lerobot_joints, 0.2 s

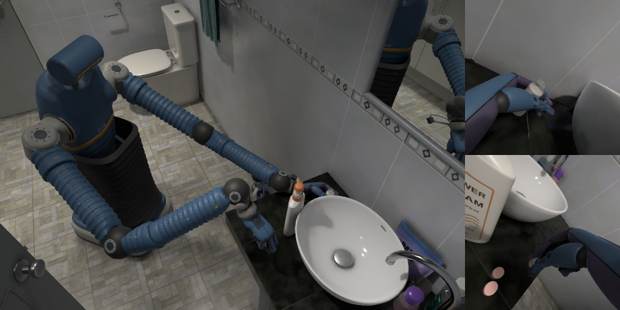R joints 81 25 -38 76 23 -95 47, 1004 -292 834, 4 0 -100, 89 -45 4, 19, tips 15 24 144, 24 58 142, 6 59 142, -9 35 58. L joints 78 -1 -40 41 -33 -27 155, 1215 -27 791, 78 -61 -9, -62 -79 0, 0, tips 15 -35 144, 22 -52 141, 6 -46 140, -11 -46 137. Torso joints 158. Camera 1136 -853 1867, -27 64 -72, 94 35 -3
{"right_j1.pos": 81.5, "right_j2.pos": 25.4, "right_j3.pos": -38.3, "right_j4.pos": 76.1, "right_j5.pos": 23.0, "right_j6.pos": -95.3, "right_j7.pos": 47.4, "right_grip.pos": 17, "right_thumb_x.pos": 14.9, "right_thumb_y.pos": 24.2, "right_thumb_z.pos": 144.4, "right_index_x.pos": 23.7, "right_index_y.pos": 58.3, "right_index_z.pos": 142.0, "right_middle_x.pos": 6.2, "right_middle_y.pos": 58.9, "right_middle_z.pos": 142.1, "right_ring_x.pos": -8.8, "right_ring_y.pos": 35.5, "right_ring_z.pos": 57.7, "left_j1.pos": 78.1, "left_j2.pos": -0.7, "left_j3.pos": -40.4, "left_j4.pos": 41.2, "left_j5.pos": -32.8, "left_j6.pos": -27.1, "left_j7.pos": 154.8, "left_grip.pos": 0, "left_thumb_x.pos": 15.0, "left_thumb_y.pos": -34.8, "left_thumb_z.pos": 144.2, "left_index_x.pos": 22.5, "left_index_y.pos": -51.6, "left_index_z.pos": 141.4, "left_middle_x.pos": 6.0, "left_middle_y.pos": -46.1, "left_middle_z.pos": 140.5, "left_ring_x.pos": -11.2, "left_ring_y.pos": -46.3, "left_ring_z.pos": 136.9, "t1.pos": 157.8}

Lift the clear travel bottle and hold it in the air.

{"right_j1.pos": 79.6, "right_j2.pos": 26.9, "right_j3.pos": -37.8, "right_j4.pos": 85.8, "right_j5.pos": 23.3, "right_j6.pos": -97.4, "right_j7.pos": 48.7, "right_grip.pos": 4, "right_thumb_x.pos": 15.8, "right_thumb_y.pos": 34.7, "right_thumb_z.pos": 144.4, "right_index_x.pos": 22.6, "right_index_y.pos": 53.0, "right_index_z.pos": 140.1, "right_middle_x.pos": 6.2, "right_middle_y.pos": 53.7, "right_middle_z.pos": 140.0, "right_ring_x.pos": -8.8, "right_ring_y.pos": 34.7, "right_ring_z.pos": 58.1, "left_j1.pos": 78.2, "left_j2.pos": -0.7, "left_j3.pos": -40.4, "left_j4.pos": 41.2, "left_j5.pos": -32.9, "left_j6.pos": -27.1, "left_j7.pos": 154.8, "left_grip.pos": 0, "left_thumb_x.pos": 15.2, "left_thumb_y.pos": -41.0, "left_thumb_z.pos": 143.5, "left_index_x.pos": 21.6, "left_index_y.pos": -46.8, "left_index_z.pos": 139.7, "left_middle_x.pos": 6.0, "left_middle_y.pos": -46.2, "left_middle_z.pos": 140.5, "left_ring_x.pos": -11.2, "left_ring_y.pos": -46.0, "left_ring_z.pos": 136.8, "t1.pos": 157.5}
